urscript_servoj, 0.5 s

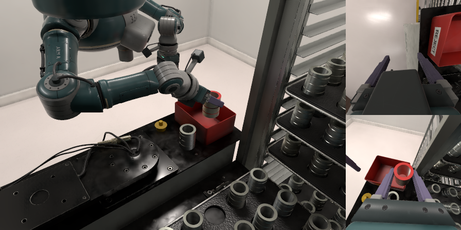R joints 45 69 -49 108 -82 46 -30, 408 -172 250, 45 63 -63, 81 -58 0, 49. L joints 55 18 -73 117 61 -102 134, 241 12 153, 0 -11 -99, 70 -71 7, 80. Torso joints 629. Camera 405 -831 701, -13 78 -62, 99 17 0
servoj([0.7867, 1.1980, -0.8534, 1.8804, -1.4300, 0.8108, -0.5249]) # right
rq_move(99) # right
servoj([0.9549, 0.3166, -1.2728, 2.0463, 1.0718, -1.7815, 2.3397]) # left
rq_move(0) # left
set_torso([0.629])

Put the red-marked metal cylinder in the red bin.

servoj([0.7990, 1.0001, -0.9492, 1.9433, -1.6649, 0.7982, -0.3792]) # right
rq_move(130) # right
servoj([0.9545, 0.3168, -1.2725, 2.0458, 1.0717, -1.7802, 2.3389]) # left
